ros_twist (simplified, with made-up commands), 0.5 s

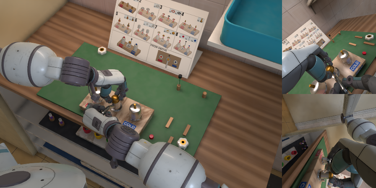R 518 284 108, 58 49 -65, -49 85 20, 7, tips 21 42 153, 28 72 154, 6 68 151. L 594 313 110, 1 0 -100, -100 0 -1, 19, tips 16 -37 153, 34 -75 154, 9 -77 155. Base. Camera 237 -276 1043, 38 46 -80, 76 -65 -1

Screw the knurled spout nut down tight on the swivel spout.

right_twist: {linear: {x: 0.008, y: -0.021, z: 0.000}, angular: {x: -0.01, y: -0.01, z: 0.28}}
right_gripper: {position: 0.000}
right_thumb: {thumb_x: 0.000, thumb_y: 0.000, thumb_z: 0.000}
right_index: {index_x: 0.000, index_y: 0.000, index_z: 0.000}
right_middle: {middle_x: 0.000, middle_y: 0.000, middle_z: 0.000}
left_twist: {linear: {x: 0.001, y: 0.000, z: 0.000}, angular: {x: -0.01, y: 0.01, z: 0.09}}
left_gripper: {position: 0.004}
left_thumb: {thumb_x: 0.000, thumb_y: 0.000, thumb_z: 0.000}
left_index: {index_x: 0.000, index_y: 0.000, index_z: 0.000}
left_middle: {middle_x: 0.000, middle_y: 0.000, middle_z: 0.000}
cmd_vel: {linear: {x: 0.000, y: 0.000}, angular: {z: 0.000}}
